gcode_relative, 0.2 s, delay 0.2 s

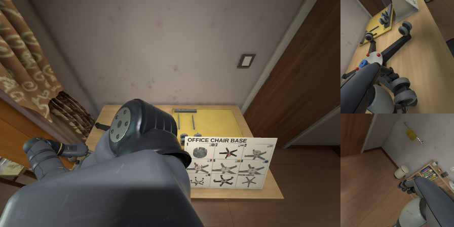R 462 -312 532, 0 0 -100, 100 0 0, 96, tips 15 -12 123, 21 106 124, 4 106 125, -13 107 122, -28 104 102. L -265 464 100, -3 -4 -100, -100 -7 3, 40, tips 15 -19 124, 24 -74 125, 6 -74 125, -10 -43 56, -22 -42 51. Base. Head 72 48. Camera 75 74 769, 21 64 -74, 95 -32 0

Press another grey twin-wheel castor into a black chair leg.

T2 G91 G1 X-0.1 Y-0.1 Z-3.8 A0.0 B0.0 C0.0 S25.0
